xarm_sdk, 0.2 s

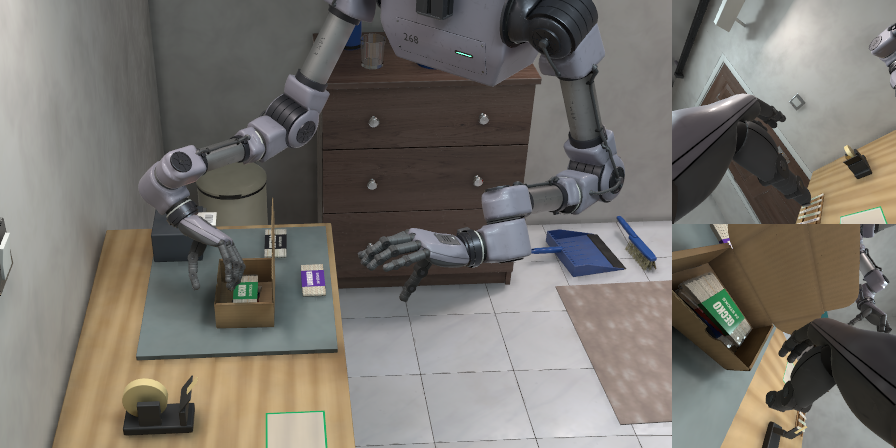R 497 -220 130, 43 36 -83, -63 78 1, 54, tips 15 12 124, 24 81 126, 5 81 125, -14 81 122, -35 82 110. L 443 162 295, 69 -39 -61, -49 36 -79, 96, tips 15 12 123, 26 -105 124, 5 -106 125, -16 -106 122, -40 -102 103. Base. Camera 1531 963 1261, -65 -54 -54, -64 76 0
right.set_servo_cartesian([497.5, -220.4, 129.9, 179.5, 33.9, -141.1])
right.set_gripper_position(481)
right.move_thumb(14.9, 11.9, 124.3)
right.move_index(23.6, 81.3, 125.7)
right.move_middle(5.0, 81.1, 125.2)
right.move_ring(-13.8, 81.3, 121.9)
right.move_little(-35.4, 82.3, 109.7)
left.set_servo_cartesian([442.6, 161.8, 294.5, -127.4, 3.3, -122.1])
left.set_gripper_position(850)
left.move_thumb(15.0, 12.0, 123.1)
left.move_index(25.9, -105.4, 124.4)
left.move_middle(5.0, -106.2, 125.3)
left.move_ring(-16.1, -106.4, 121.7)
left.move_little(-39.7, -102.0, 103.2)
base.move(0.0, 0.0, 0.0)

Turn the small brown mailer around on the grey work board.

right.set_servo_cartesian([471.0, -245.7, 110.0, 179.9, 27.9, -134.9])
right.set_gripper_position(329)
right.move_thumb(14.9, 22.9, 124.3)
right.move_index(22.6, 72.3, 125.7)
right.move_middle(5.0, 71.1, 125.2)
right.move_ring(-12.8, 71.4, 121.9)
right.move_little(-33.4, 74.3, 109.7)
left.set_servo_cartesian([442.5, 161.5, 294.4, -127.4, 3.2, -122.1])
base.move(0.1, 0.1, 0.0)
